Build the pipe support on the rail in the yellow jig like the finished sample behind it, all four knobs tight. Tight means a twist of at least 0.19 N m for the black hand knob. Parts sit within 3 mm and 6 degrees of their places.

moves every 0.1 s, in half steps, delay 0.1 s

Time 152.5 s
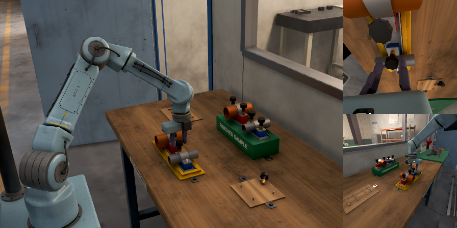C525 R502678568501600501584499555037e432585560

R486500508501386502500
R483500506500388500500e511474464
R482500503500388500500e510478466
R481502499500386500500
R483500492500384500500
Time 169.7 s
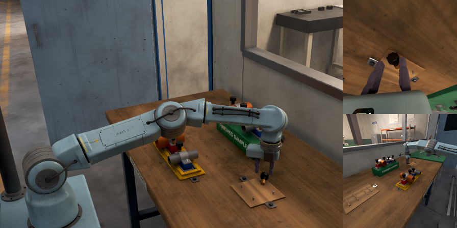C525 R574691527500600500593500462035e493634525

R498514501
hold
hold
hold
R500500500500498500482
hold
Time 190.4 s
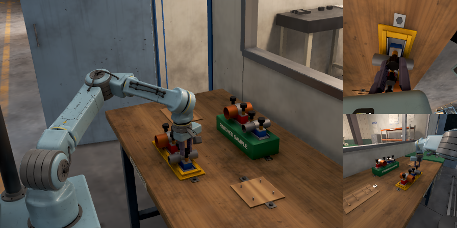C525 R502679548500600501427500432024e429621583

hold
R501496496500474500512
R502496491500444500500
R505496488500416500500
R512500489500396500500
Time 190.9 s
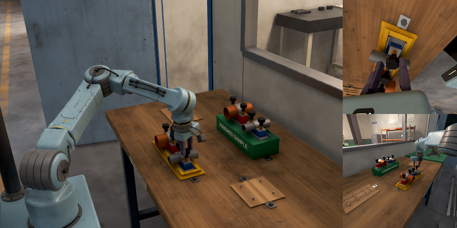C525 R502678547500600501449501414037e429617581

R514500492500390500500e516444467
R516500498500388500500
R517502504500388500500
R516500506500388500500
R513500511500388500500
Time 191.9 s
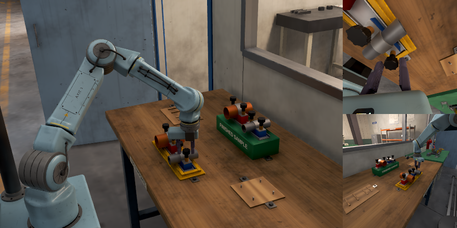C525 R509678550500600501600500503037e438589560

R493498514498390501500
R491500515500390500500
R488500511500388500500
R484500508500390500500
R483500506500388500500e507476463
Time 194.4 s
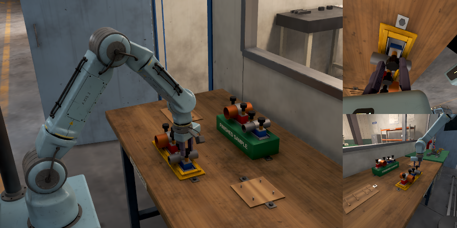C525 R502678548500600501431501428028e453570516

R494500510500602500500
R497500511500612500500e478502543
R499500511500612500500e479504545
R501500512500612500500e480506542
R503500510500612500500e482508542
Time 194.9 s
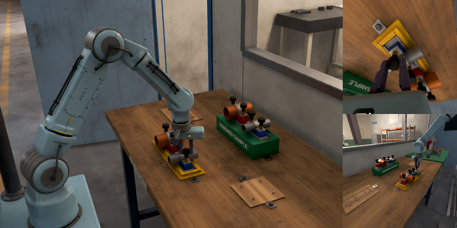C525 R501678550500600501400500508024e448570526

R504500509502612499500e482510542
R508500508500612500500
R510500506500614500500
R509498504500612500500
R511498501500612500500
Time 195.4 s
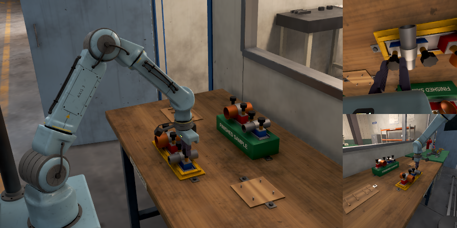C525 R504679553500600501469499595024e444574538

R512498499500612500500
R511498495500614500500
R511498493500614500500e483528548
R508498492499612498500
R506498490499614498500
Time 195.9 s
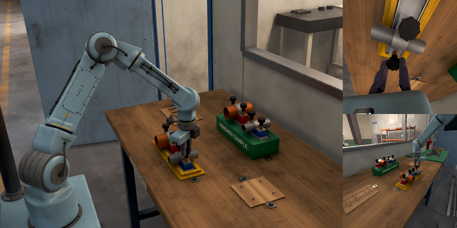C525 R507679552500600501569500573024e440580549

R505498488500610500500
R503498489500610500500
R499496488499612498500
R497496488499612498500
R495496489499614498500e481546548
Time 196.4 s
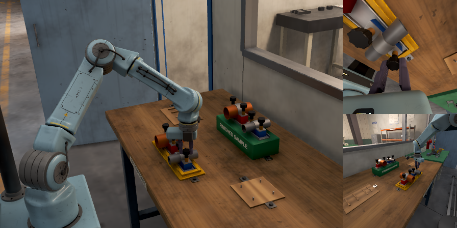C525 R507679549500600501597500475024e437589561

R493496489499612498500e481550548
R490496492499610498500e482550544
R488496493500612500500e484554541
R489496497500614500500
R487496499499612498500
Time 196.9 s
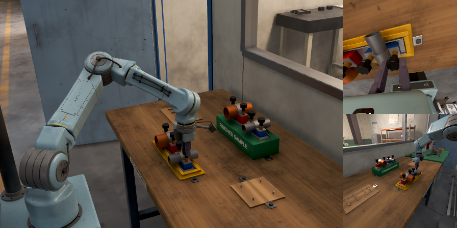C525 R505679547500600501524501403024e432603573

R486496502499612498500
R488496503500608500500
R491496504502592499500
R493496504499568498500e493550520
R497496503499536498500e495536514
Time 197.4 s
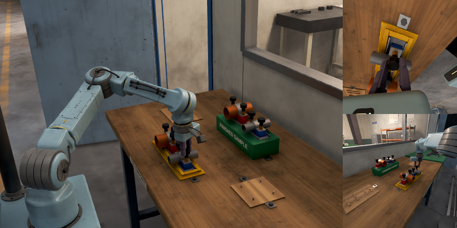C525 R502679548500600501435501424024e429619582

R498496501500512500500
hold
hold
R499496496500474500512
R502496493500444500500
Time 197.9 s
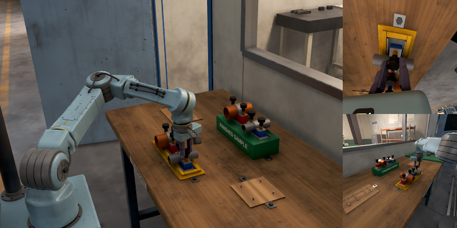C525 R502679548500600501429500430024e429624584

R505496488500416500500
R509500487500398500500
R514500492500388500500
R516500498498386501500
R517500504498386501500
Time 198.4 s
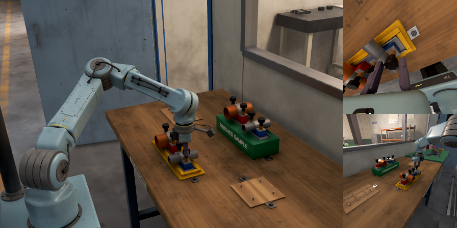C525 R505679546500600501509501400037e431609577

R516500506500388500500e515450463
R513500509500388500500e515454463
R510500514500388500500e515454461
R508498514500390500500
R505500517498388501500
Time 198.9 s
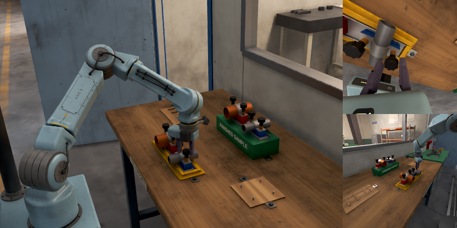C525 R508679548501600501592500461037e436595567

R500500516498388501500
R498500517500388500500
R496500516500388500500
R491500515498388501500e509470463
R487500512498388501500e507472463
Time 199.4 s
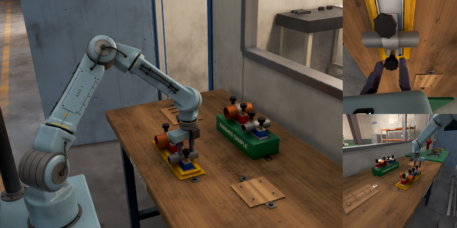C525 R508679553501600501578499562037e439584555

R484500508500390500500e508472459
R483500505501388502500e509472456
R482500503498388501500
R483500498498386501500
R484500496500388500500
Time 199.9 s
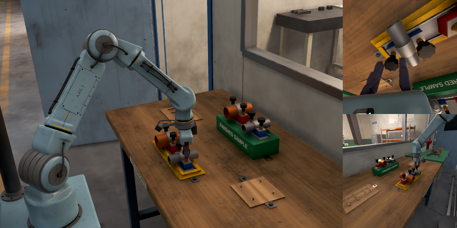C525 R503679554501600501483500598037e441576543

R485500491500390500500
R486500487500390500500
R490500486500390500500e512486460
R494502483500386500500e515490461
R496500485500386500500
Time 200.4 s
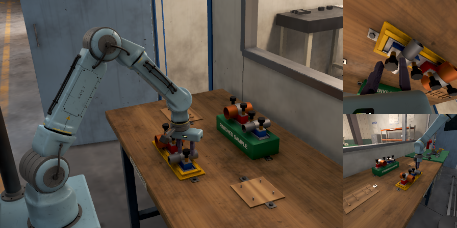C525 R500679552501600501410500543037e445571531

R500500484500390500500
R506500484500388500500
R511500487500390500500
R511500493500410500500
R508500498500436500500
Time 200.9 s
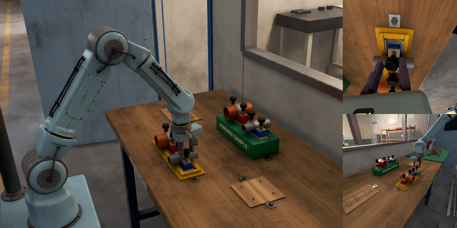C525 R501679548500600501420501440037e451570519

R506500498500464500500
R504500499500488500500
R500500500
hold
R498500501500506500481
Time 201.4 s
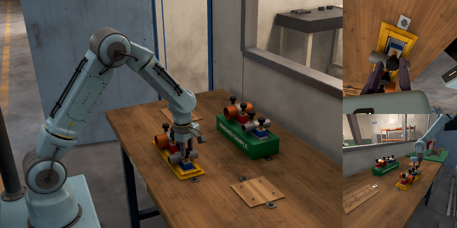C525 R502679547500600501442501418037e453570516

R499500504500526500500
R498500507500552500500
R496500507500580500500e482500534
R494500508500598500500
R496500509500606500500
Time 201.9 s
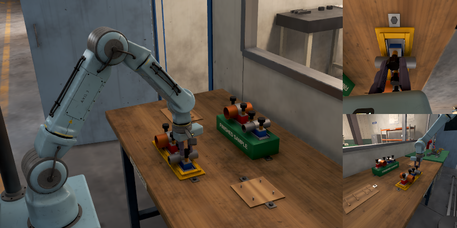C525 R502679549500600501411501454025e451570520

R499500511500610500500
R501500510500608500490
R503500510500610500500
R504500509500610500500e480510544
R506500507500608500500e481514546
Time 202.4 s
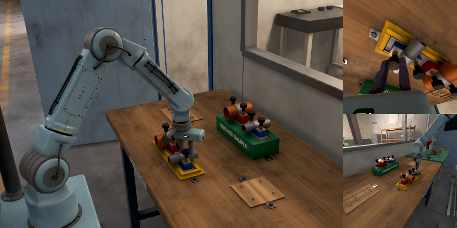C525 R502679552500600501415500552024e446571530

R508498506500610500500e482516544
R509498504500610500500e484516543
R509498502500610500500e486518543
R510498499500610500500e486520543
R510498497500608500500e486524541
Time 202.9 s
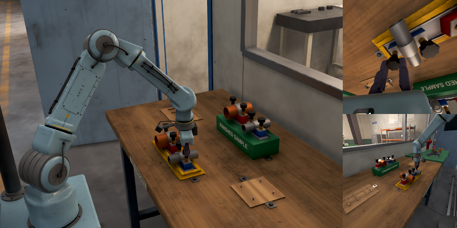C525 R505679553500600501502499600024e442576543

R509498496500610500500e486526543
R509498494501610498500e486526543
R506498492499608498500e486528543
R506498490500610500500e486532543
R503498489500606500500e486534543
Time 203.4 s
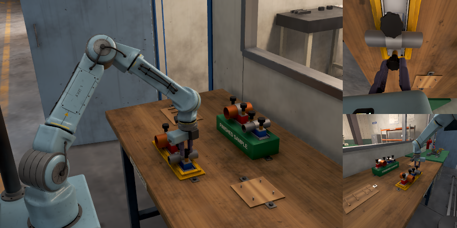C525 R507679551500600501588500548024e439583554

R501496489499606498500e484536541
R499496488499608498500e484538541
R497496488499610498500e484542541
R495496489499610498500e484544543
R492496492499608498500e484546541
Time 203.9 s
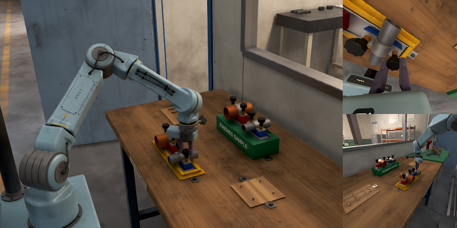C525 R507679548500600501586501449024e435594566

R490496494499604498500e483548539
R491496496499596498500e484548535
R491496496499584498500
R491496498499570498500
R494496500499560498500
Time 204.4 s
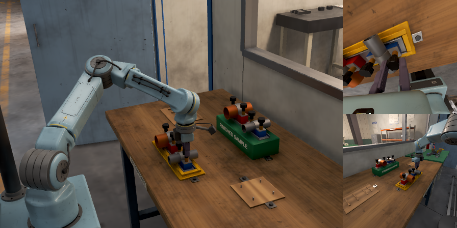C525 R505679547500600501520501402024e432607576

R494496500500550500500
R496496501500542500500
R496496501500534500500
R496496501499528498500
R498496501500518500500
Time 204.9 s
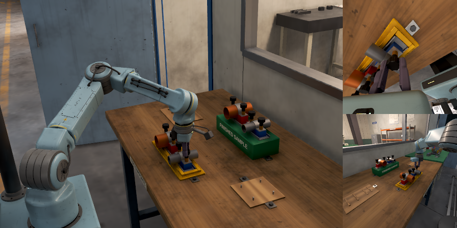C525 R504679547500600501476501403024e430614580

hold
hold
R500494500500502500526
hold
hold
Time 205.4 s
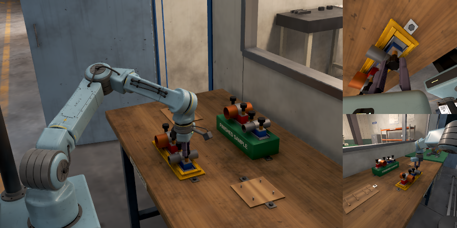C525 R504679547500600501469501405030e430615580

hold
hold
hold
R498498501
R495480495501500498500
R489460490504500493500
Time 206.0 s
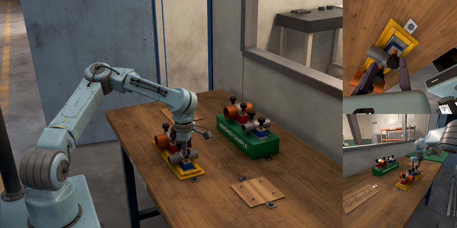C525 R503678547500600501468501405050e430614580

R480448487508500483500
R474444486514500474500
R469448485517500469500
R471452485517500469500
R472452487517500469500
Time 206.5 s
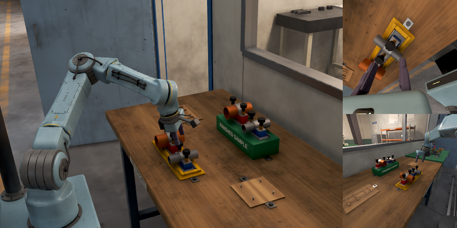C525 R497664543521597512470518406050e418604579

R472452487515500469500
R474460488512500476500
R482472492509500485500
R488484495
R496494499
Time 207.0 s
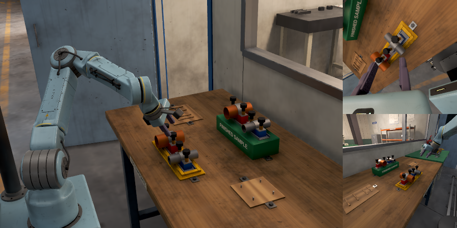C525 R491653540541588523476535409050e405597576

R500498500500500500500
hold
hold
hold
hold
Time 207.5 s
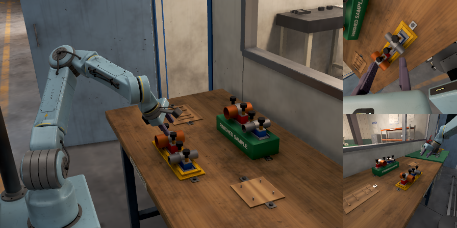C525 R490653540541588523476535409050e404596576

hold
hold
hold
hold
hold
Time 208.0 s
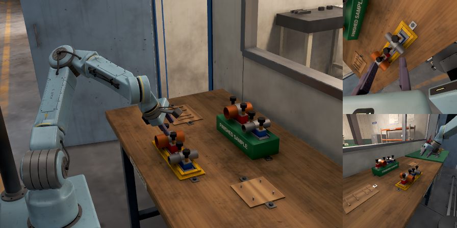C525 R490653540541588523476535409050e404596576

done
